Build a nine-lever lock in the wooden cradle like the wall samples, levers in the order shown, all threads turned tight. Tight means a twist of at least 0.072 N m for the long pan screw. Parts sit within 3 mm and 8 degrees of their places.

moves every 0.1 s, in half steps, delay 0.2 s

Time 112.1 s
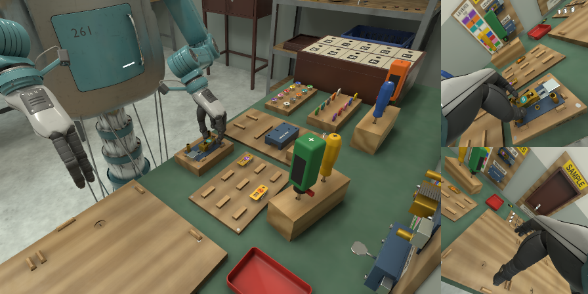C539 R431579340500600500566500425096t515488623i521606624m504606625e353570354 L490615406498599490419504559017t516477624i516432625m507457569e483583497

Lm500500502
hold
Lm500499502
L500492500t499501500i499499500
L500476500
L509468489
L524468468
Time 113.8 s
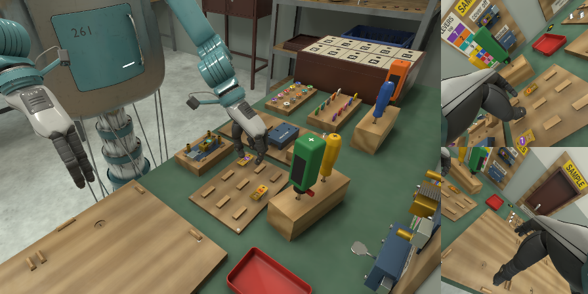C539 R431579340500600500566500425096t515488623i521606624m504606625e353570354 L516609374502600496424504565017t515475624i515430625m507457574e493576466

L520542473500502498500
L509534489
L502522498
hold
hold
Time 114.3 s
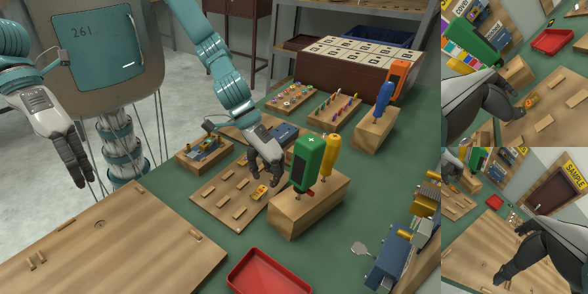C539 R431579340500600500566500425096t515488623i521606624m504606625e353570354 L522618365503600497426504567017t515475624i515430625m507457574e493572455

hold
L500514502500500498500
L500528502
L498530500500500498500
L498524500
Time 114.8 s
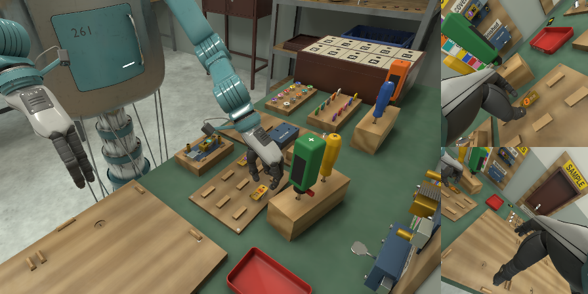C539 R431579340500600500566500425096t515488623i521606624m504606625e353570354 L522620365504600497426505567017t515475624i515430625m507457574e492572456

L500514500
hold
hold
Lt500497500i500502500
Lt500495500i500504500
Li500504500
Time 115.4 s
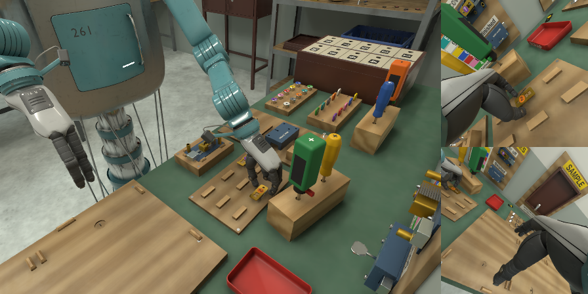C539 R431579340500600500566500425096t515488623i521606624m504606625e353570354 L522624365504600497426505567017t515476624i515430625m507457574e491573455

Lt500495500i500505500
Lt500495500i500505500
Lt500495500i500505500
Lt501494500i501505500
Lt501496499i501503499
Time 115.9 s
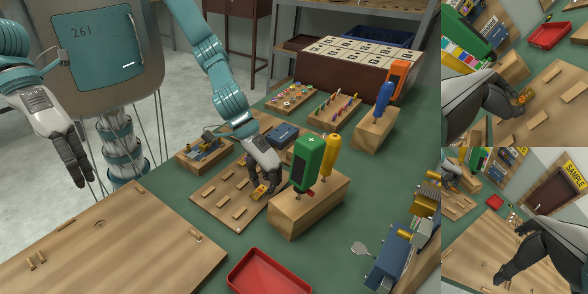C539 R431579340500600500566500425096t515488623i521606624m504606625e353570354 L522624365504600497426505567010t515472625i515436625m507457574e491573455

Lt501490497i501508497m500500498
Lt502485495i502513495m500500497
Lt502483494i502514495
Lm500500497
Lm500500497
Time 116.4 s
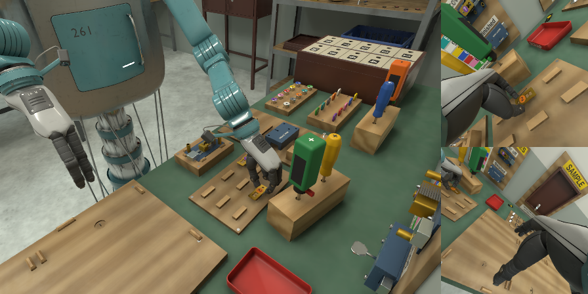C539 R431579340500600500566500425096t515488623i521606624m504606625e353570354 L522624365504600497426505567007t515470624i515439625m507456572e491573455

Lt501485496m500500497
Lm500500497
hold
L500494502i502514495m500500497e508496503
L500478502
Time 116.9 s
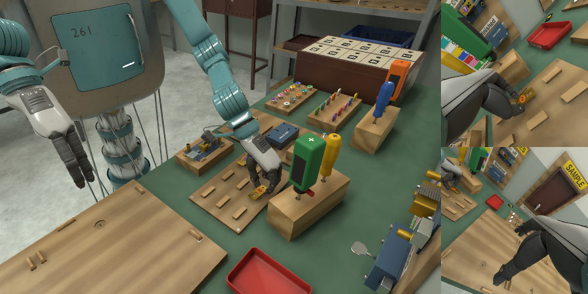C539 R431579340500600500566500425096t515488623i521606624m504606625e353570354 L522624365504600497426505567007t515469624i515439625m507456568e491573455

L493456509498498500500m500500497
L481438523498498502500
L466438543498498502500t502484495m500499497
L454450561498498502500
L443468572498496502500
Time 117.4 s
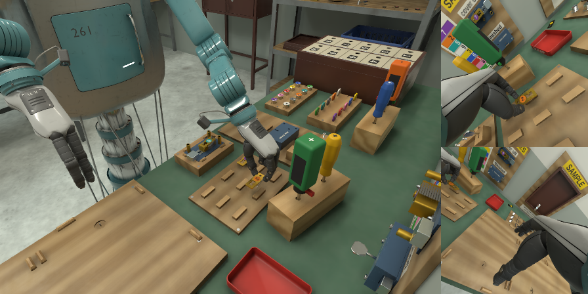C539 R431579340500600500566500425096t515488623i521606624m504606625e353570354 L520614368504600496425505566007t515469624i515439625m507456565e493573459

L440482577499496504500e491524568
L438492579499496504500e488520570
L437498582499496504500e482518571
L438500579499496504500e477516570
L440502575e477514568
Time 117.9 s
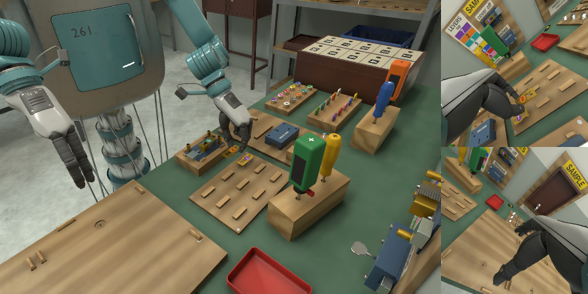C539 R431579340500600500566500425096t515488623i521606624m504606625e353570354 L505608388501600493423505563007t515469624i515439625m507455563e491579476

L447504566500498502500e478510560
L455506555500498502500e483506551
L469510539
L485516520
L495516507
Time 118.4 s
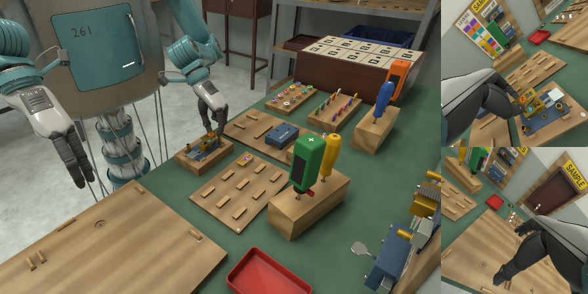C539 R431579340500600500566500425096t515488623i521606624m504606625e353570354 L491608405499600492421504562007t515469624i515439625m507455563e486582492

L500510500
hold
hold
hold
L500506500498498500500
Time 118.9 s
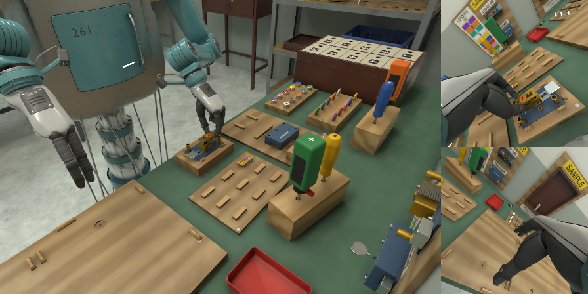C539 R431579340500600500566500425096t515488623i521606624m504606625e353570354 L490611407499600492421504561007t515469624i515439625m507455563e485582496

L498514500
L498516500
L500514500
hold
hold
hold
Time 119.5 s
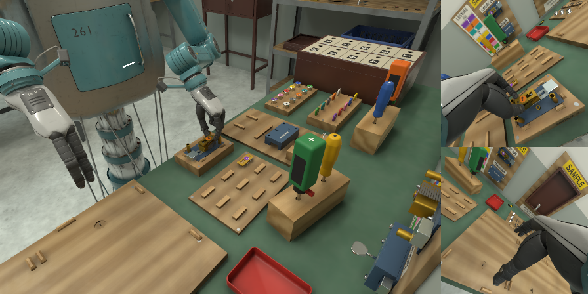C539 R431579340500600500566500425096t515488623i521606624m504606625e353570354 L490614407499600492421504561007t515469624i515439625m507455563e484583497

L500502500
L500506500t502488497i502511497
Lt500496499i500504499
Lt500501500i500499500
Lt500501500i500499500
Lt500502500i500498500
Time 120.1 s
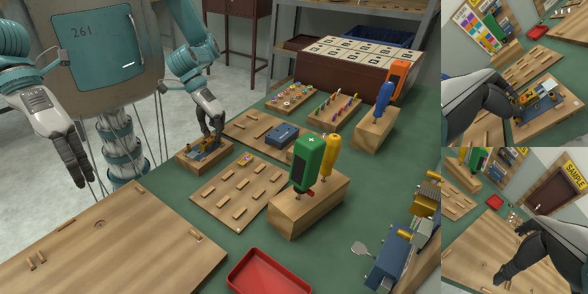C539 R431579340500600500566500425096t515488623i521606624m504606625e353570354 L490615407499600492421504561008t515469624i515438625m507455563e483583497

Lt500502500i500498500
Lt500504500i500497500
Lm500500502
Li500498500m500501506
Li500498500m500502507
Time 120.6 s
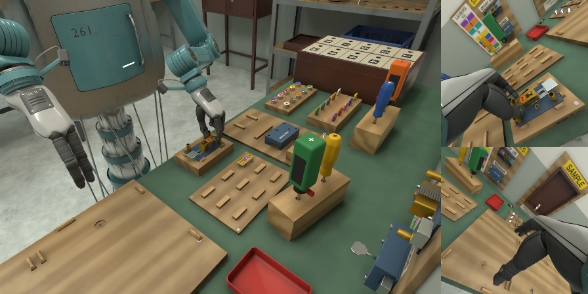C539 R431579340500600500566500425096t515488623i521606624m504606625e353570354 L490615407499600492421504561014t515474624i515434625m507455563e483583497

Lm499501507
Lm499500505
hold
Lm500500502
Lm500500502
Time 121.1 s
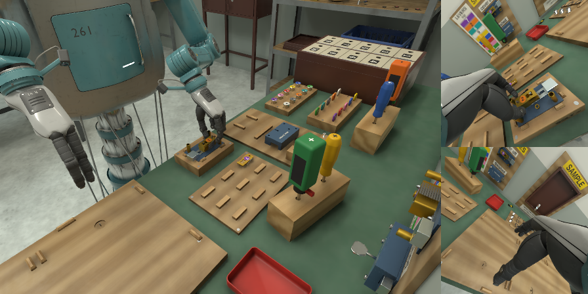C539 R431579340500600500566500425096t515488623i521606624m504606625e353570354 L490615407499600492421504561016t515475624i515432625m506457572e483583497

hold
L500492500i500499500
L502478500
L515468494
L534470485502502500500
L557478476504504497500
L578488467505506495500
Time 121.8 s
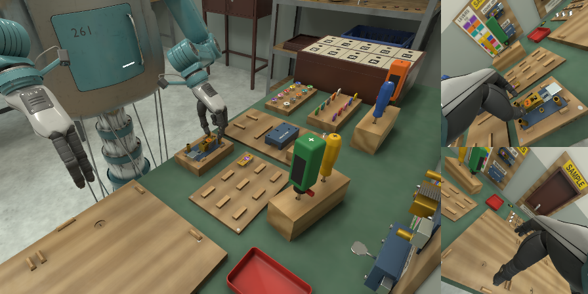C539 R431579340500600500566500425096t515488623i521606624m504606625e353570354 L492610406499600492421504561016t515475624i515431625m506457574e485582496

L586500464505506495500e545478472
L582514466503506495500
L567528473504504497500
L544540482502504498500
L523542491
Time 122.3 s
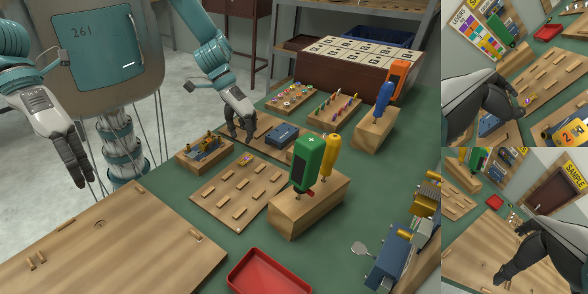C539 R431579340500600500566500425096t515488623i521606624m504606625e353570354 L512610397502600496424504565016t515475624i515430625m506457574e494578488

L508534497500502498500
L500520500
L498508500
hold
hold
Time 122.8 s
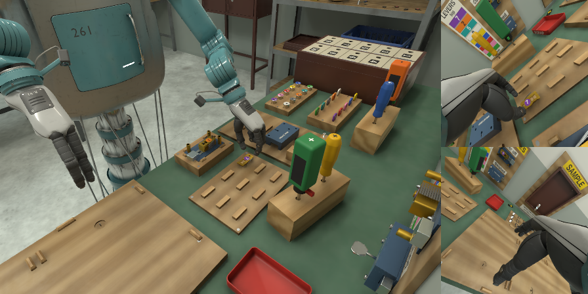C539 R431579340500600500566500425096t515488623i521606624m504606625e353570354 L516618396503600497425504566016t515475624i515430625m506457574e494578487

L500514500
L500526500500498500500
L500530502
L500524502
L500514500
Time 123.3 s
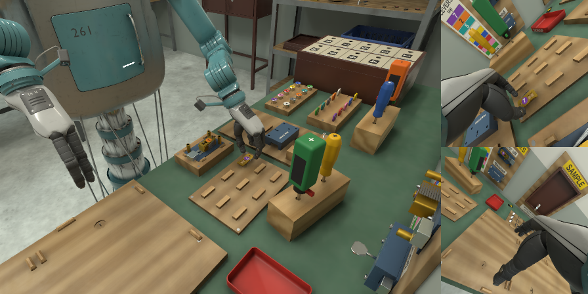C539 R431579340500600500566500425096t515488623i521606624m504606625e353570354 L516622396503600497425504566016t515475624i515430625m506457574e493579487

hold
Lt501497500i500502500
Lt501495500i500504500
Li500504500
Lt501495500i500504500
Lt501495500i500505500
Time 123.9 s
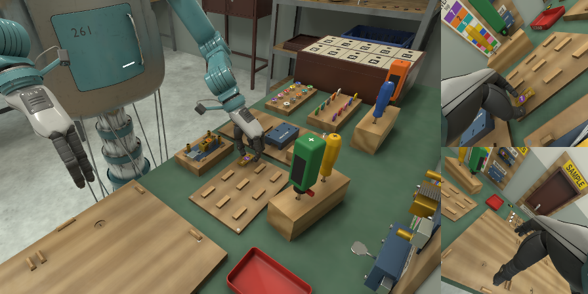C539 R431579340500600500566500425096t515488623i521606624m504606625e353570354 L516624396503600497425504566013t515473625i516433625m506457574e492579487

Lt500495500
Lt500494500i500505500
Lt500496499i500503499
Lt501490497i501509497m500500498
Lt502484495i502514495m500500497
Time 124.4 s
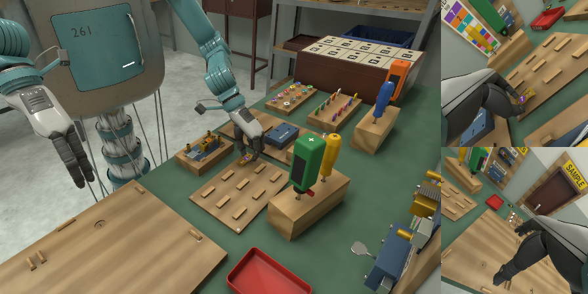C539 R431579340500600500566500425096t515488623i521606624m504606625e353570354 L516624396503600497425504566008t515470625i515437626m506457574e492579487

Lt502483494i502514495m500500497
Lt502483494i503515495m500500497
Lm500500497
Lt501484495i502515495m500500497
L500502500m500500497
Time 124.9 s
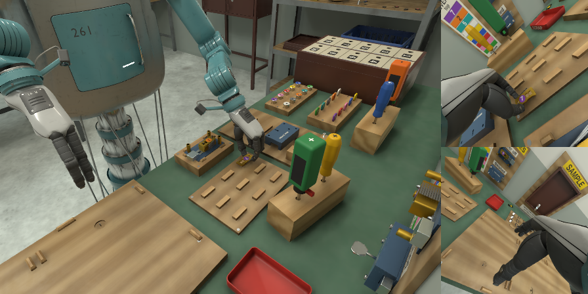C539 R431579340500600500566500425096t515488623i521606624m504606625e353570354 L516624396503600497425504566006t515469624i516438625m506456570e492579487

hold
L500492500m500500497
L500476500
L494454503498500500500m500500497
L483434508496498501500e513492506
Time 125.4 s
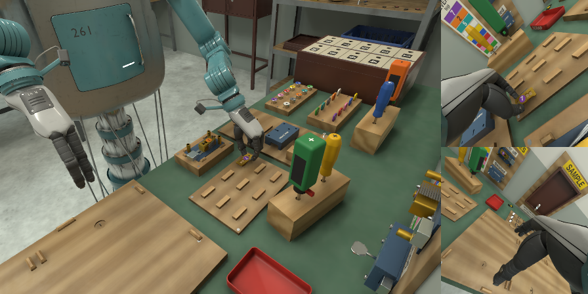C539 R431579340500600500566500425096t515488623i521606624m504606625e353570354 L516623396503600497425504566006t515468624i515438625m506456566e492579487

L462434515496496503500e505496509
L439448525497494505500m500499499
L424468531497494505500
L418486534497496505500
L424500531499496504500
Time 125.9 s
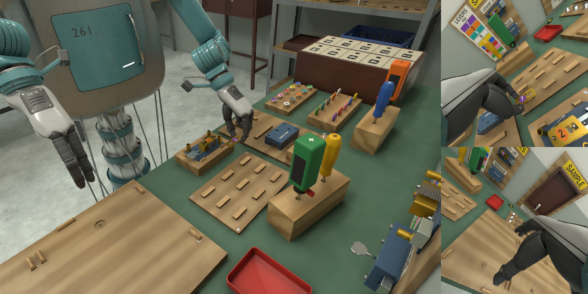C539 R431579340500600500566500425096t515488623i521606624m504606625e353570354 L506609400501600494423505563006t515468624i515438625m506456563e493579489

L437506525
L456510516500498502500
L477516509
L494516503
L500510500
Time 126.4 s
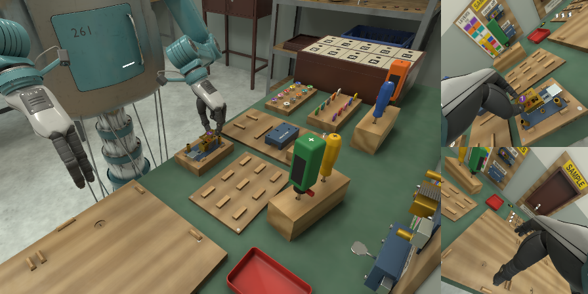C539 R431579340500600500566500425096t515488623i521606624m504606625e353570354 L490609406499600492421504561007t515468624i515438625m506455563e485583495

hold
hold
hold
L500508500
L500514500498500500500
L500516500
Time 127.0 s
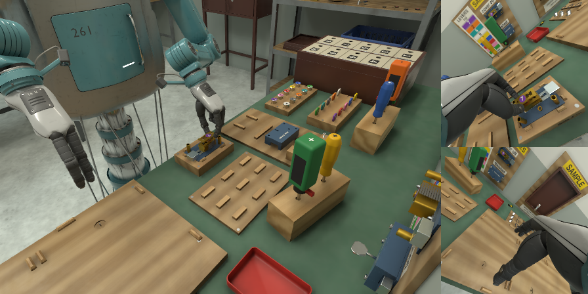C539 R431579340500600500566500425096t515488623i521606624m504606625e353570354 L490611407499600492421504561007t515468624i515438625m506455563e484583495

L500514500
hold
hold
hold
L500502500
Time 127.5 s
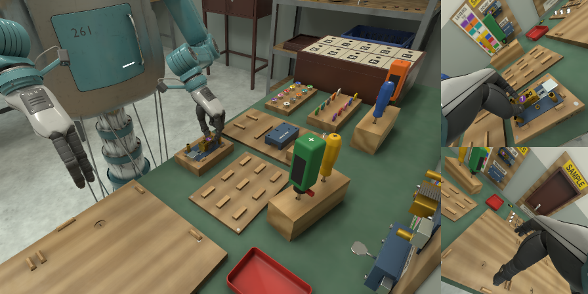C539 R431579340500600500566500425096t515488623i521606624m504606625e353570354 L490614407499600492421504561007t515468624i515438625m506455563e483583497

Lt501488497i502512497
Lt501496499i501504499
Lt500501500i500499500
Lt500501500i500499500
Lt500502500i500498500
Lt500502500i500498500
Lt500504500i500496500
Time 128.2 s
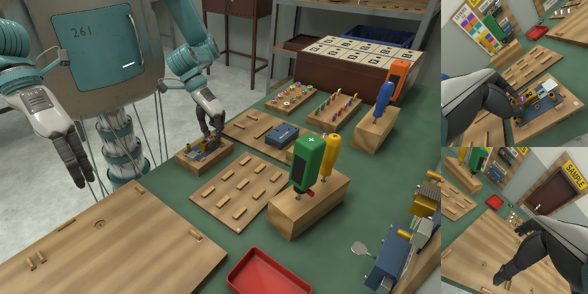C539 R431579340500600500566500425096t515488623i521606624m504606625e353570354 L490614407499600492421504561009t515470624i515436625m506455563e483583497

Li500497500m500500501
Lm500501505
Lm500502507
Lm500501507
Lm500500505
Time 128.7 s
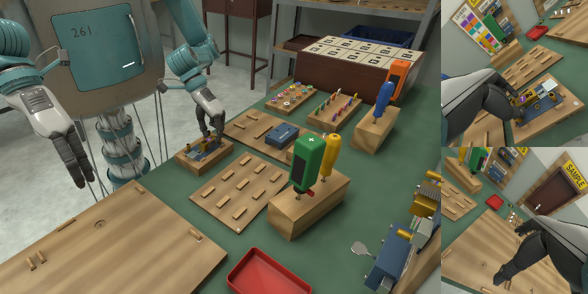C539 R431579340500600500566500425096t515488623i521606624m504606625e353570354 L490614407499600492421504561015t514474624i515432625m506456565e483583497

Lm500499504
Lm500500502
Lm500500502
hold
L504492501t501505500i500494500e512496498
L508476503t501511500i500489500
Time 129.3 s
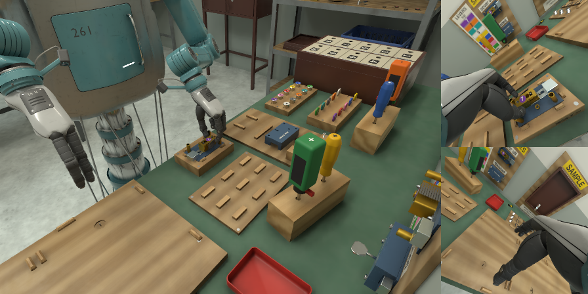C539 R431579340500600500566500425096t515488623i521606624m504606625e353570354 L490614407499600492421504561015t514474624i516432626m507457573e483583497

L531468506502502500500t501516500i500484500
L562472514504504499500t500516500i500484500
L590482520504504499500
L604490524504504499500
L611496525504506499500
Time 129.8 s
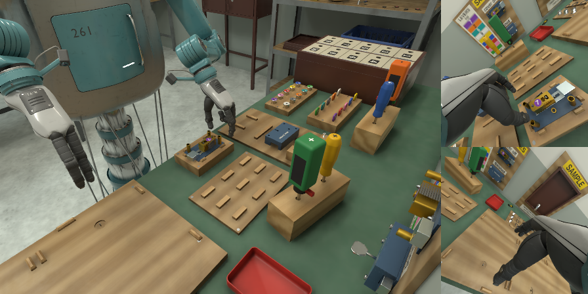C539 R431579340500600500566500425096t515488623i521606624m504606625e353570354 L499609408499600493422503563040t515491624i515414626m507457574e489580497

L611498525506508499500t500501500
L611500525506506499500e547452522
L610504523504506499500
L600512522504504499500
L583518519504504497500
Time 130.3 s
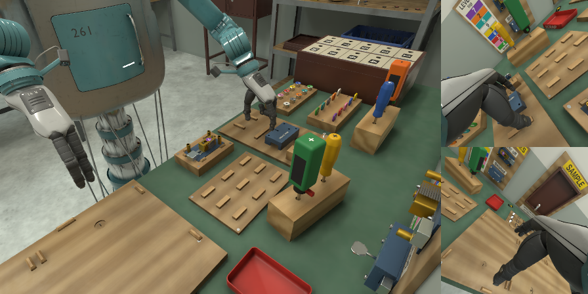C539 R431579340500600500566500425096t515488623i521606624m504606625e353570354 L528608415499600498426500567046t515495624i516411626m507457574e502569504

L557524514
L529528508
L508524503500500500500
hold
hold
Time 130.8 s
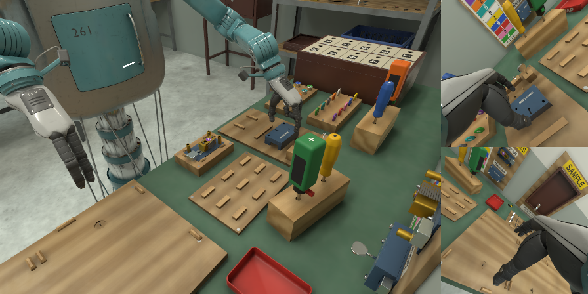C539 R431579340500600500566500425096t515488623i521606624m504606625e353570354 L544614419500600500427500569046t515495624i516411626m507457574e506564506

hold
hold
L498512500
L498522500
L500526500
L500524500500500498500
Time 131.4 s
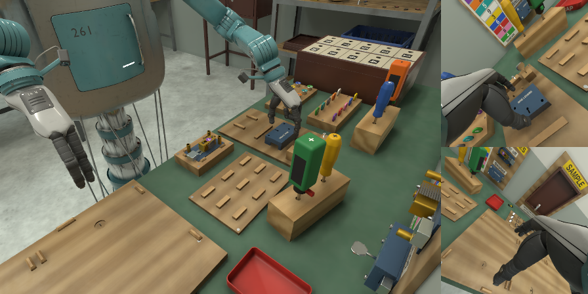C539 R431579340500600500566500425096t515488623i521606624m504606625e353570354 L544615418500600500427500569046t515495624i516411626m507457574e506565505

L500520500
L500516500
L500510500
hold
hold
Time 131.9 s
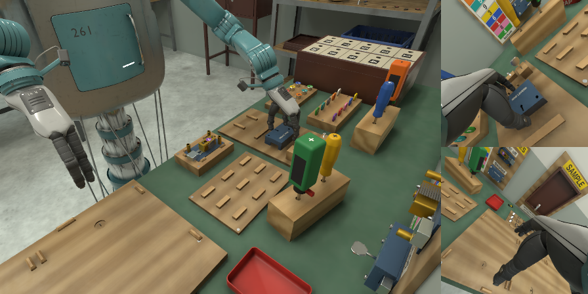C539 R431579340500600500566500425096t515488623i521606624m504606625e353570354 L543621418500600500427500569046t515495624i516411626m507457574e504567505

Lt500498500i500502500
Lt500495500i500504500
hold
Lt500496500i500504500
Lt500496500i500504500
Lt500496500i500504500
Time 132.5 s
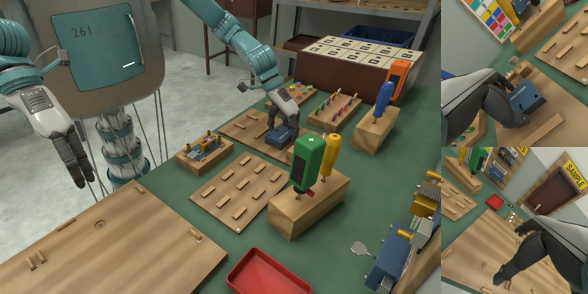C539 R431579340500600500566500425096t515488623i521606624m504606625e353570354 L543622418500600500427500569040t515491624i516415626m507457574e504567505

Li500505500
Lt500501500i499500500
Lt500495500i500505500
Lt501488499i501512499m500500497
Lt501482498i501517498
Lm500500497
Lt501482497i502518497m500500497
Li502518497m500500497
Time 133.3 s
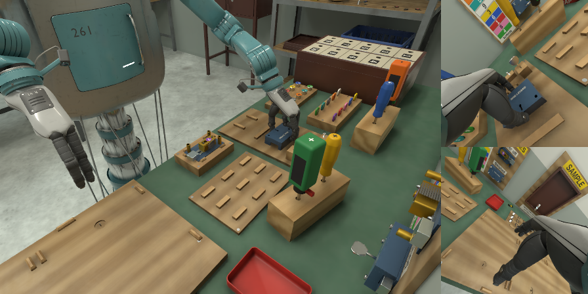C539 R431579340500600500566500425096t515488623i521606624m504606625e353570354 L543621418500600500427500569034t515488624i515420626m507457572e504567505

Lm500500497
Lt501482498m500500497
L500490500
L496472499m500500497
L479454493
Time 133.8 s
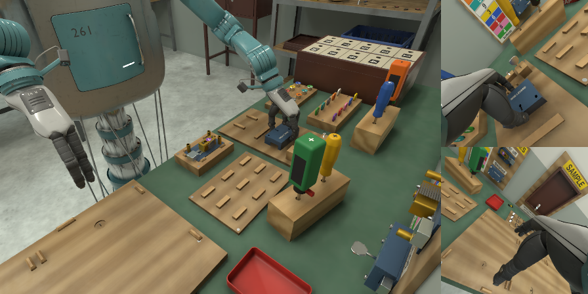C539 R431579340500600500566500425096t515488623i521606624m504606625e353570354 L543622418500600500427500569034t515487624i516420625m507457567e504567505

L452444487
L427448480500498500500m500499498
L410458474
L401470471
L399478472e479528467
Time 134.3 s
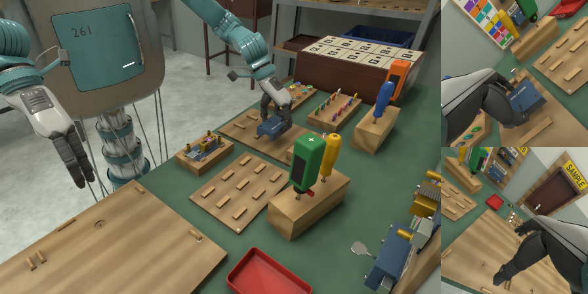C539 R431579340500600500566500425096t515488623i521606624m504606625e353570354 L534611416501600500427501568034t515488624i516420625m507456564e504567505

L397486472502498502500e474532461
L397488470e467536454
L397492470500498500500e463536451
L399494472
L410496474
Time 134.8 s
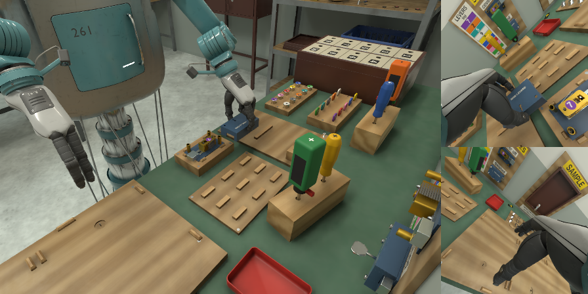C539 R431579340500600500566500425096t515488623i521606624m504606625e353570354 L508605409500600500426500567034t515488624i516420625m507456563e497575496

L424496478
L445502485
L471510492
L490514497
hold
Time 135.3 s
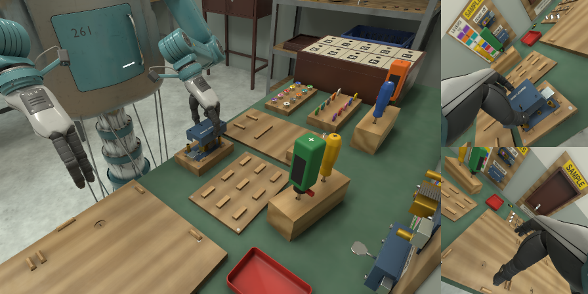C539 R431579340500600500566500425096t515488623i521606624m504606625e353570354 L486605403501600500426500567034t515488624i516420625m507456563e487582486

hold
hold
L500508502502498500500
L498516502
L498516500500498500500
